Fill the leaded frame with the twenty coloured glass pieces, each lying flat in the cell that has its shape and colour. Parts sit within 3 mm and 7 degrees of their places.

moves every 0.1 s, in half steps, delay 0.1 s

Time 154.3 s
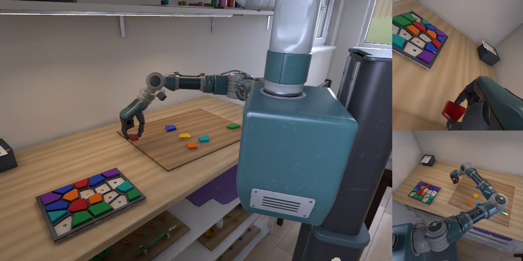C525 R442607465498600498417498444018t515523624i515567626m507545563r490542556l478542551e543563487

R498498428500444500500
R498498428500444500500
R499498426500444500500e448512485
R501500428500444500500
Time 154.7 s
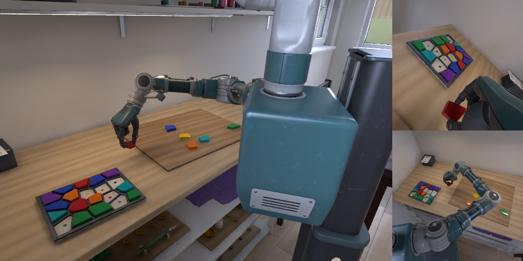C525 R442607450499600498447498415018t515523624i515567626m507545563r490542556l478542551e532567485

R501498428500444500500
R499500426500446500500
R499498426500446500500
R499498426501444498500
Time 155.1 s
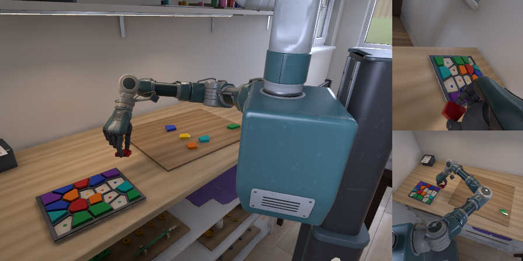C525 R441607434499600498486498401018t515524624i515567626m507545563r490542556l478542551e519570480

R499500426501444498500
R499502426502444501500e431500458
R501504428502444501500
R499504429500446500500
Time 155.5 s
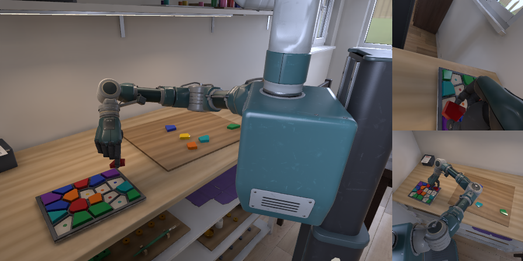C525 R441607419500600498527499404018t515524624i515567626m507545563r490542556l478542551e505571472

R499510429501446498500
R501514430501446498500
R500518438502450501500
R501518449502458501500
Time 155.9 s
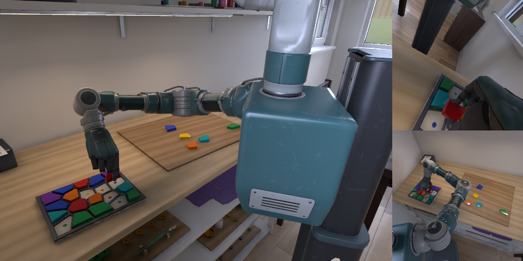C525 R441609405501600499563499422018t515524624i515567626m507545563r490542556l478542551e491573460

R503518466500470500500e472494468
R501514480500480500500e481488482
R501508490
hold
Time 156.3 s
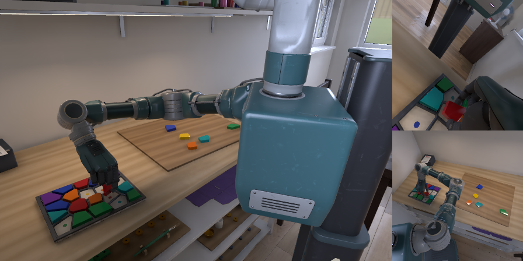C525 R441613397500600500580500440018t515524624i515567626m507545563r490542556l478542551e485572453

R503500497500500500500
R501498498
R501500498
R504506495
R505514494
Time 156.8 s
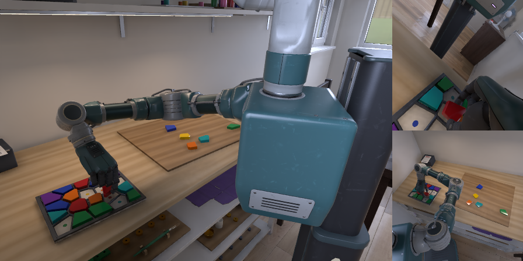C525 R441614397500600500581500441018t515524624i515567626m507545563r490542556l478542551e485572453

R504518495502502501500
R503518497t501508498i501492498
R504514498500500500500t500503500i500497500
Rt500499500i500501500
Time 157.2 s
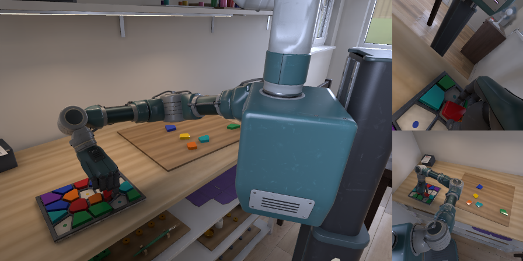C525 R441617396500600500580500440018t515523624i515567626m507545563r490542556l478542551e485574453

R501500498t500499500i500501500
Rt500499500i500502500
Rt500498500i500503500
Rt500495500i500507500m500499502r500499501l500499501
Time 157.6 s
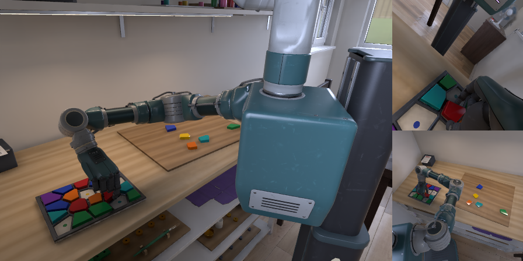C525 R441618396500600500580500440021t515521625i515569626m507545563r490542556l478542551e485574453

Rt500496500i500505500m500499506r500497503
Rt500498500m500498507r500498506l501498505
R501496498t500501500m499499507l501499504
R501476498m499500506
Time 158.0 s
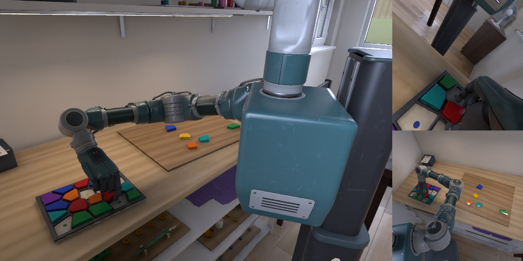C525 R441618396500600500580500440026t515518625i515575626m507544568r490540559l478540553e485574453

R503456503500502500500t501500500i500501500r500500502l501499503
R514450524500508500500t500497500i500503500r500500502e514462533
R527456551500514500500r500500502l500499503e535456558
R541468576500518500500m500500501r500500502e558472572
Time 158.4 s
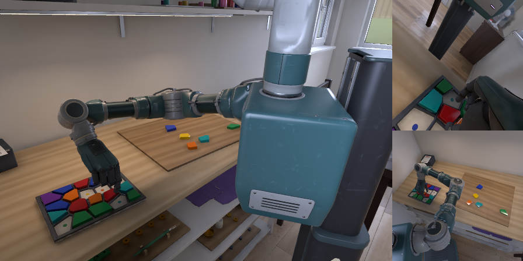C525 R442611398500600500579500439027t515518625i515576626m506543573r490540563l479539557e486570456

R549484588500518500500r500500502e573494572
R550494594500520500500e583498569
R550498594500520497500l500500501e584494562
R550498594500520497500e584492555
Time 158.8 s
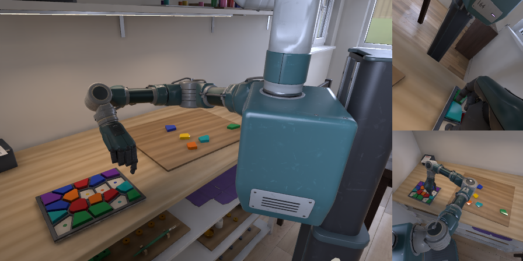C525 R451607416499600499570500428030t515516625i515578626m506543574r490540566l479539559e501566471

R550498594500520500500e587490549
R550500594500520500500e585486542
R551500592501520498500
R550500594501520498500
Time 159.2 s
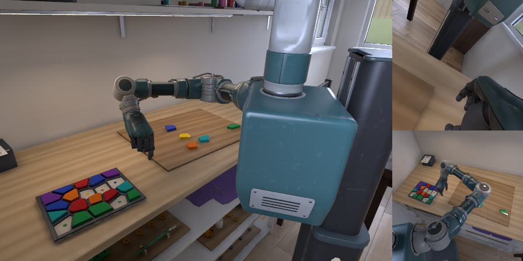C525 R462607437499600499558499419030t515516625i515578626m506543574r490540566l478539560e520564482

R550498594500518500500
R551498595500518500500
R551498595501520498500
R551500592500520497500
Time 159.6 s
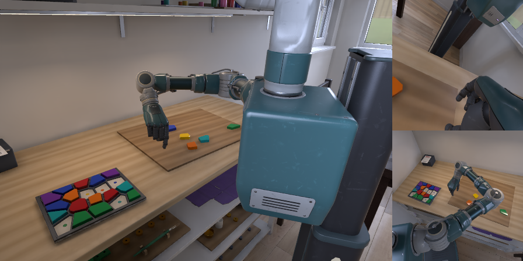C525 R472607457499600499546499411030t515516625i515578626m506543574r490540566l478539560e537561487

R550500594501520498500
R550504594501520498500
R549506591501520498500
R544510581500516500500
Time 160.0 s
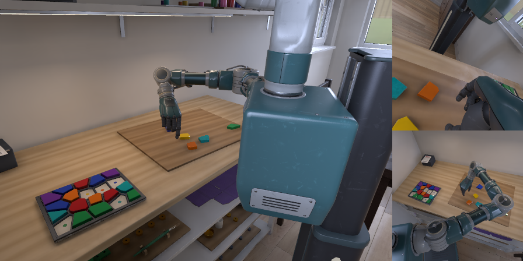C525 R483607478500600498532498405030t515516625i515578626m506543574r490540566l478539560e550558488

R537514568502514501500
R526516547503510500500
R518514528501508498500
R508508512
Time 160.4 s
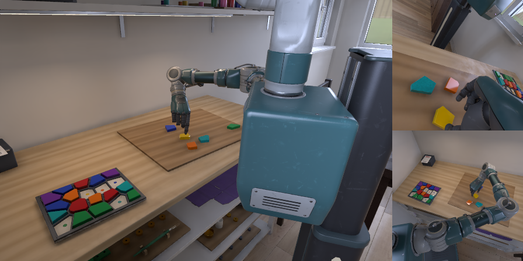C525 R490610493500600498522498402030t515516625i515578626m506543574r490540566l478539560e556556488

hold
hold
hold
R496512492
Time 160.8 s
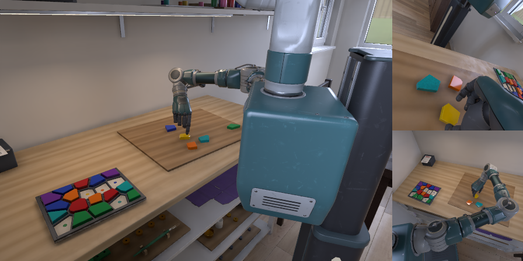C525 R491611495500600498520498402030t515516625i515578626m506543574r490540566l478539560e556557488

R492526488502498501500t500503500i500495500
R493532489t500505500i500493500
R498526493t500505500
R501516498t500505500i500492500
